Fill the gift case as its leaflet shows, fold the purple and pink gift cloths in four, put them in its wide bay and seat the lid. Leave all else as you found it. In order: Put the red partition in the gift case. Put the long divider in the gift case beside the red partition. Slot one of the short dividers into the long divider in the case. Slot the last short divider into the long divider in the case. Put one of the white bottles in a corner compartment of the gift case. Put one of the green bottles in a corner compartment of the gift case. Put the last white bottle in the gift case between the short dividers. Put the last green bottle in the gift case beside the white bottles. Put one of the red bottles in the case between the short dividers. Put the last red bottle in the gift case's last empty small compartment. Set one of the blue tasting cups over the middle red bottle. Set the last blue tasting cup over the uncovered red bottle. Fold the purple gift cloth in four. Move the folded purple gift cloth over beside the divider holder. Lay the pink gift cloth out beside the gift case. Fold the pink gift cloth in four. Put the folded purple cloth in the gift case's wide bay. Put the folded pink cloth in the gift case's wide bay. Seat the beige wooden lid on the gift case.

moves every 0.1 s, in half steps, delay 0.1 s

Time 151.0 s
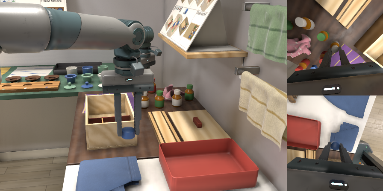C521 R491597426500600500402500481036e429517369 L500618564500600500444500417029e430546614

hold
L497506502500500500504
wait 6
L497502502
L497498502
L497488502
L496478500
L492460495
L487444487
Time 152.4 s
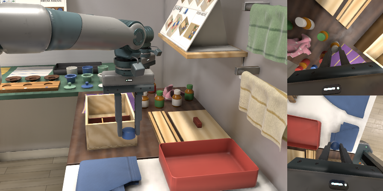C521 R491597427500600500402500481036e429517369 L500618565499600500444499417029e430546614

L479432478e503458493
L474424469e500458496
L469418463e500452493
L467418455500500500500
L468426445
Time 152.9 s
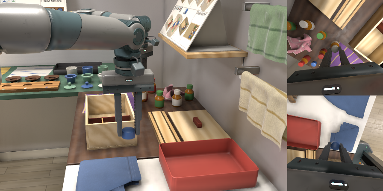C521 R491597426500600500402500481036e429517369 L496605560500600500444500417029e430539614

L471438431
L474458414
L479474400
L483484390
L486490384e532492419
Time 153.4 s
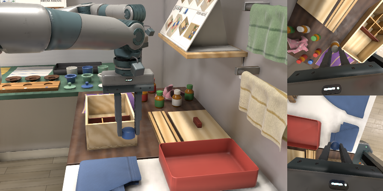C521 R491597426500600500402500481036e429517369 L491594546500600500444500417029e432532607

L485492382e531494414
L485494382e529494411
L485494382e527496407
L486494381e523496405
L485496379
